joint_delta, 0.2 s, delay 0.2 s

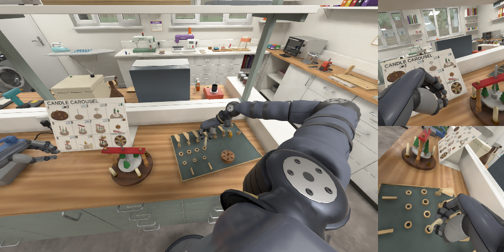R joints 94 96 -117 103 118 -41 -40, 403 -437 99, -10 15 -98, 85 52 -1, 7, tips 15 36 124, 24 58 125, 6 56 125, -10 40 62, -21 39 56. L joints 65 33 -54 52 123 -61 -42, 685 152 212, -9 -62 -78, -69 60 -40, 5, tips 15 -37 125, 21 -57 126, 4 -57 126, -12 -57 122, -28 -60 109. Torso joints 779. Base. Head -41 43. Camera 112 -55 636, 55 -48 -68, -66 -75 0

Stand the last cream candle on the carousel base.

R503505512506492485512493t500506498i499497499m500497499r500501497l500501498 L500500500501500500500501t500501501i500500500m500500500r500500500l500501500 B500500500 E500500
